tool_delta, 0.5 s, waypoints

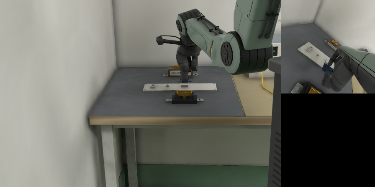R 135 432 1368, 0 100 1, 9 -1 100, 13, tips 22 33 129, 24 77 131, 8 54 78, -13 50 69. Camera 1300, -2 33 95, 100 5 0

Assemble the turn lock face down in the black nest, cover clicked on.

R502427503501500503487t500503498i501496498m500500500r500500500
